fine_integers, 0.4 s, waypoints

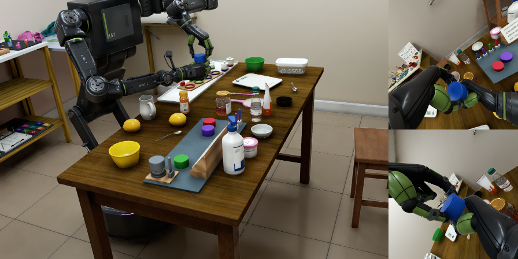R 425 204 962, -26 97 0, 97 26 -1, 0, tips 15 50 118, 21 56 123, 3 45 120, -12 52 121, -28 54 109. L 440 158 1010, 0 0 -100, -95 -32 0, 44, tips 17 -16 124, 23 -75 125, 5 -75 125, -10 -43 56, -22 -41 51. Base. Camera 1586 -1137 1514, -61 65 -45, 75 65 -9
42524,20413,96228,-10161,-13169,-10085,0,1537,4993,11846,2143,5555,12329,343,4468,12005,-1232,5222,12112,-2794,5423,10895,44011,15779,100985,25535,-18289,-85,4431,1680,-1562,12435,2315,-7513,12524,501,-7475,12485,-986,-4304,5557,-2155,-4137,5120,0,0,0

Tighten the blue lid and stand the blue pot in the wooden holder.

42452,20533,96295,-10134,-13199,-10088,0,2198,8132,9632,1884,2967,10931,515,4022,11759,-1226,5127,12114,-2794,5323,10895,43768,15846,100970,16716,-26437,-144,2967,2020,-6161,10726,2074,-5103,11914,513,-5257,11611,-1010,-4248,5578,-2112,-4137,5131,0,-2,1
